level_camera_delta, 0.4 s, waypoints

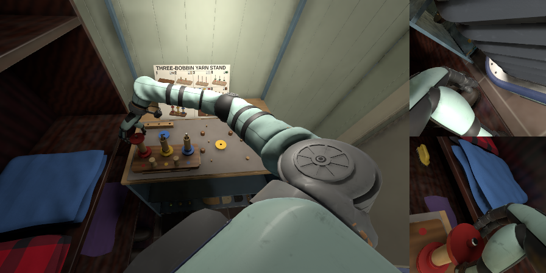R -263 453 360, 0 100 0, -82 0 -57, 49, tips 12 7 105, 20 70 106, 5 68 105. L -210 969 -208, 4 96 -28, 13 -28 -95, 81, tips 13 10 103, 18 -89 104, 3 -90 105. Base. Head -36 48. Camera 1436, 3 77 63, 100 -4 0

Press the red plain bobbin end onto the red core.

R500502499500497500501t500499500i500501500m500501500 L500500500500500499500t500500500 B500500500
